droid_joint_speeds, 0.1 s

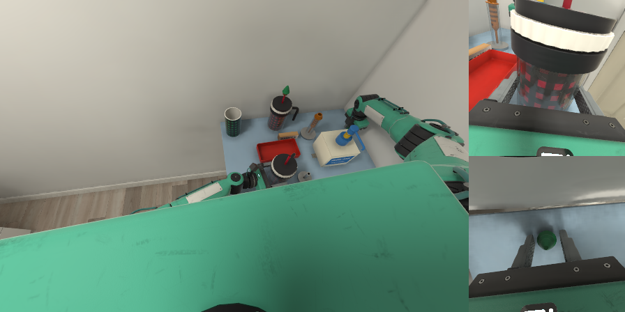R joints 42 51 -59 37 67 -59 74, 557 -727 18, 0 -21 -98, -100 -4 1, 42. L joints 20 6 -75 76 122 -16 76, 368 -264 72, 9 -98 -18, -100 -9 0, 89. Torso joints 829. Base. Camera 118 -16 800, 45 -9 -89, -19 -98 0

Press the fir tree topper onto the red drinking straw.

[0.01, -0.02, 0.00, -0.04, 0.01, -0.01, -0.03, 0.98, 0.00, 0.00, 0.00, 0.00, 0.00, 0.00, 0.00, 0.28, 0.000, 0.000, 0.000, 0.00]
